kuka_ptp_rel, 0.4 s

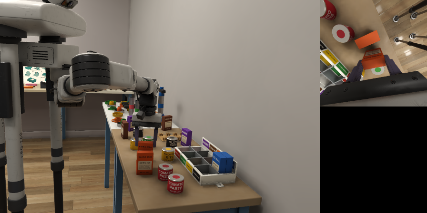R joints 66 107 -88 143 -78 78 -16, 531 37 101, 0 0 -100, -100 -4 0, 59. Torso joints 608. Base. Camera 621 -958 452, -4 98 -20, 100 6 6

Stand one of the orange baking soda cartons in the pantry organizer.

PTP_REL {A1 -1.14, A2 -1.25, A3 1.36, A4 -3.30, A5 0.82, A6 2.44, A7 -17.92}
GRIP(58.0)
